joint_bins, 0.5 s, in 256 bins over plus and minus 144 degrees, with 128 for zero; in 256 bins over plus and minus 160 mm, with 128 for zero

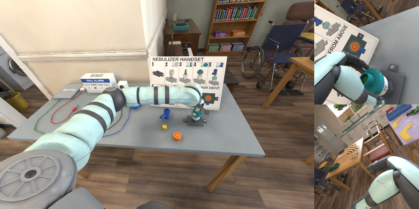R joints -49 91 90 144 -148 93 -42, 385 -387 410, 93 27 -23, 21 -94 -28, 81, tips 13 -10 103, 18 89 104, 3 90 105. L joints 73 44 -65 93 69 -80 82, 591 103 70, 0 0 -100, -99 14 0, 62, tips 12 -2 105, 18 -77 106, 3 -77 106. Torso joints 243. Base. Head 30 36. Camera 134 43 534, 61 40 -68, 50 -86 -6

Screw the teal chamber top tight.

128 128 128 128 128 128 128 255 128 128 128 128 128 128 128 128 128 133 117 126 117 141 94 180 198 128 128 128 128 128 128 128 128 128 128 128 128 128 128 128
